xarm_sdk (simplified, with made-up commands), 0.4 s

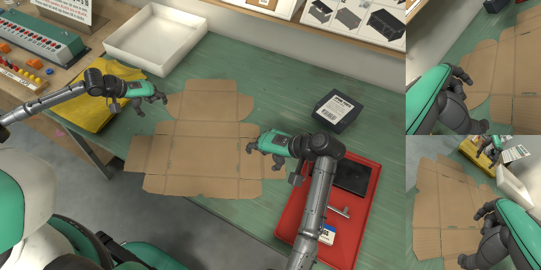R 537 -233 128, 2 15 -99, 10 98 15, 47, tips 15 4 123, 15 89 124, 6 43 74, -10 40 66, -21 39 59. L 545 167 125, 12 -9 -99, -84 52 -15, 47, tips 15 -4 123, 15 -89 124, 6 -43 74, -10 -40 66, -21 -39 59. Base. Camera 141 -317 838, 45 33 -83, 51 -86 -6
right.set_servo_cartesian([537.1, -232.7, 128.2, 171.1, 0.1, 174.5])
right.set_gripper_position(420)
right.move_thumb(14.6, 3.8, 123.5)
right.move_index(14.6, 89.1, 123.9)
right.move_middle(5.8, 43.5, 74.3)
right.move_ring(-10.4, 40.2, 66.0)
right.move_little(-21.2, 38.7, 59.3)
left.set_servo_cartesian([544.9, 167.2, 124.9, -171.3, -0.6, -122.1])
left.set_gripper_position(420)
left.move_thumb(14.7, -3.7, 123.5)
left.move_index(14.6, -89.1, 123.9)
left.move_middle(6.1, -43.1, 74.0)
left.move_ring(-10.0, -40.2, 65.6)
left.move_little(-21.0, -38.9, 59.4)
base.move(0.0, 0.0, 0.0)

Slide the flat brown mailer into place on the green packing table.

right.set_servo_cartesian([538.3, -231.7, 96.5, 171.1, 0.1, 174.5])
right.set_gripper_position(419)
right.move_thumb(14.3, 4.3, 123.0)
right.move_ring(-10.6, 40.4, 66.2)
right.move_little(-20.8, 38.6, 59.0)
left.set_servo_cartesian([546.1, 168.3, 92.7, -171.2, -0.6, -122.1])
left.set_gripper_position(419)
left.move_thumb(14.4, -3.8, 123.0)
left.move_middle(5.9, -43.2, 74.6)
left.move_ring(-10.1, -40.3, 65.5)
left.move_little(-21.4, -38.8, 59.0)
base.move(-0.1, 0.2, 0.0)
